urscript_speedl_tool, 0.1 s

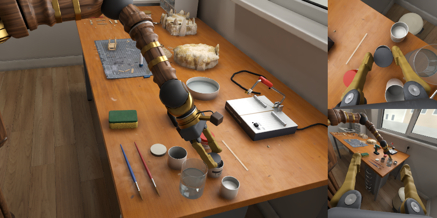R -226 289 203, 51 7 86, 86 8 -51, 100. L 167 547 583, 57 79 -22, -35 0 -94, 49. Camera 608, 3 57 82, 100 -6 0

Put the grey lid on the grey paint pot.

speedl(in_tool([0.000, 0.000, 0.000, 0.00, 0.00, 0.00]), a=5) # right
rq_move(0) # right
speedl(in_tool([0.017, 0.003, 0.018, 0.00, 0.00, 0.00]), a=5) # left
rq_move(145) # left
